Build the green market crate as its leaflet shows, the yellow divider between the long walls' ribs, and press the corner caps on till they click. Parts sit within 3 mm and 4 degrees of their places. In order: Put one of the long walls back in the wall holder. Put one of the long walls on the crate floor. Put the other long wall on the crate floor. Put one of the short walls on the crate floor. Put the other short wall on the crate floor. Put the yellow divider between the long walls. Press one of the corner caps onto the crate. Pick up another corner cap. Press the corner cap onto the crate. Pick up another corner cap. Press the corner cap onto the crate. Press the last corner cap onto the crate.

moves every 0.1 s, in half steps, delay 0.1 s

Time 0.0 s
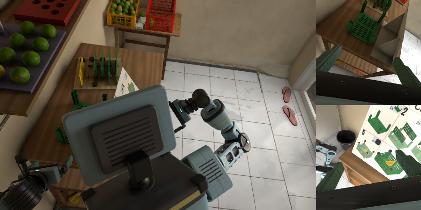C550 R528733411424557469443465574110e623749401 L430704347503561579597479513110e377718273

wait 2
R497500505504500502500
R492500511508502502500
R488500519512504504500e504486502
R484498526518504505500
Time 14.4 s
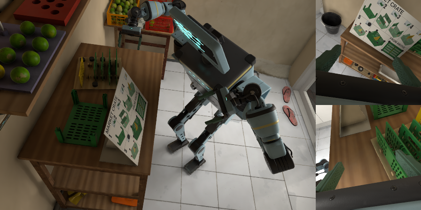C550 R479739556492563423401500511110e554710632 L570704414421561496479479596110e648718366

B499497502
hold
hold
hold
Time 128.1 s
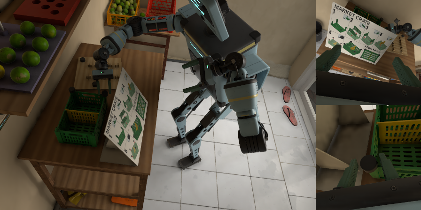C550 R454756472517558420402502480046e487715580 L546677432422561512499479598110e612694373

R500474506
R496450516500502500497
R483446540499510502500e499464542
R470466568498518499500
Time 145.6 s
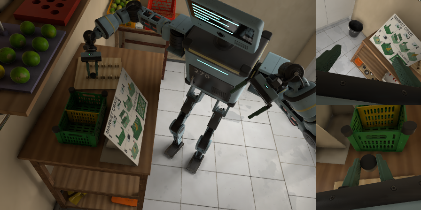C550 R434749499516560422402501481033e486694586 L599677401426561471450479584110e686694383

R516488395498500501500
R517498394
R517502391
R516506392
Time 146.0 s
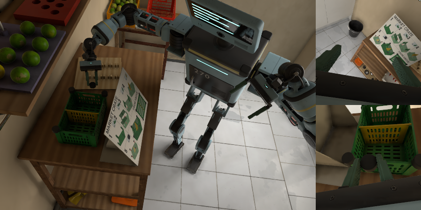C550 R438747474516560422402501481033e477695574 L599677401426561471450479584110e686694383

R516504392
R517504394
R517504394e468502425
R517504394
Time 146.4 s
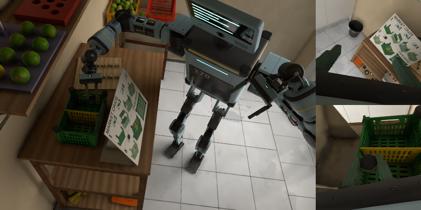C550 R442748453516560422402501480033e472697563 L599677401426561471450479584110e686694383

R516502392
R517506394
R517504397
R512504416
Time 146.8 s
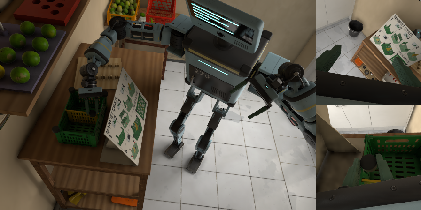C550 R446749430517560422402501480033e466697545 L599677401426561471450479584110e686694383

R509502438
R506500469
R502500490
hold
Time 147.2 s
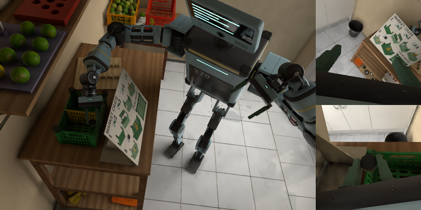C550 R448750419516560422402501481033e465698532 L599677401426561471450479584110e686694383

hold
R503500475
R508502450500498500500
R512508444
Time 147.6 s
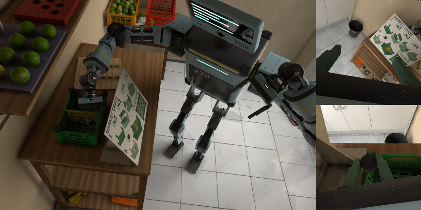C550 R448750416516560421402501480033e465698531 L599677401426561471450479584110e686694383

R509516457
R504518476500500503500
R501516494
R498512501500500500500
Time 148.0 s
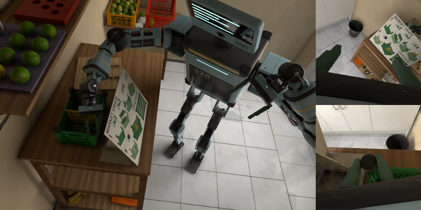C550 R450753408517560422402500480033e466700522 L599677401426561471450479584110e686694383

R500510500
R500508500
hold
hold
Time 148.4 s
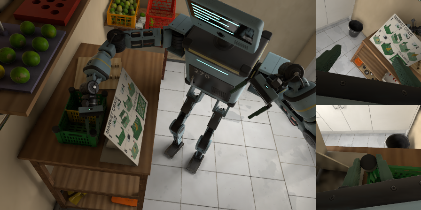C550 R450755408517560422402501480033e466701521 L599677401426561471450479584110e686694383

hold
R500506500
R502512499
R502514499
R502516499
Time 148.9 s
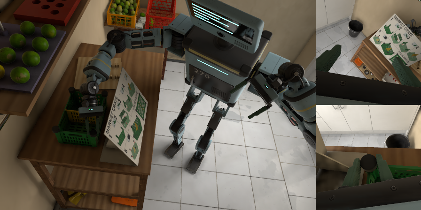C550 R450756408517560421402501480033e466702521 L599677401426561471450479584110e686694383

hold
hold
R502508499
R501502502
